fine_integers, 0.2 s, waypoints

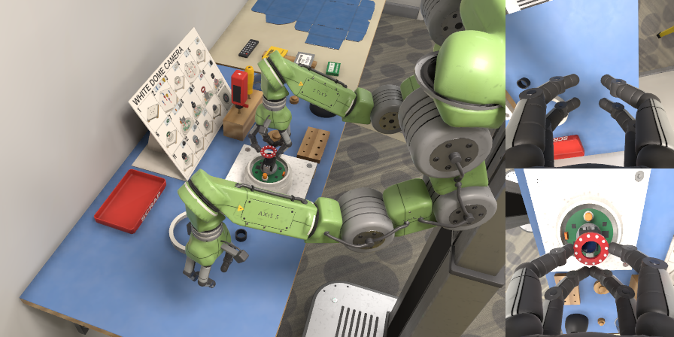R 430 -101 156, 0 0 -100, 100 -2 0, 40, tips 18 -26 146, 18 31 147, -18 5 147, -18 -6 147. L 435 326 169, 0 0 -100, 26 97 0, 27, tips 19 22 147, 18 -22 146, -18 -21 146, -18 22 147. Base. Camera 195 798 1042, 21 -66 -72, -95 -32 2
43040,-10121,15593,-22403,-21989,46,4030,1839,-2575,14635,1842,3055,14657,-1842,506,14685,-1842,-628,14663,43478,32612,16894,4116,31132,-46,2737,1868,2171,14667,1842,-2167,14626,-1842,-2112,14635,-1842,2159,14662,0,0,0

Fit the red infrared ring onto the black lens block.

43046,-10089,15438,-22377,-22000,1,2553,1839,-1989,14451,1842,1965,14457,-1842,-609,14192,-1842,503,14174,43463,32595,16904,4116,31139,-27,2749,1866,2250,14645,1842,-2158,14631,-1842,-2072,14636,-1842,2135,14663,15,-18,-2
